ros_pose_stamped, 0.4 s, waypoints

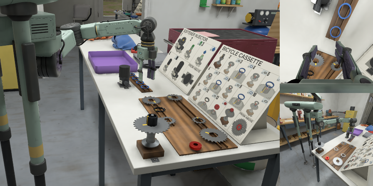R 722 -44 891, -1 -1 -100, 100 -8 -1, 55. Base. Camera -237 -908 1322, 68 63 -37, 70 -72 5
pose: {position: {x: 0.7224, y: -0.0440, z: 0.8909}, orientation: {x: 0.735, y: 0.678, z: -0.007, w: 0.003}}
gripper: {position: 0.0551}
base: {forward: 0.0000, left: 0.0000, turn_left: 0.000}

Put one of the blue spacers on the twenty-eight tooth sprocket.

pose: {position: {x: 0.7577, y: -0.0091, z: 0.8611}, orientation: {x: 0.805, y: 0.593, z: 0.001, w: -0.001}}
base: {forward: 0.0000, left: -0.0001, turn_left: 0.000}
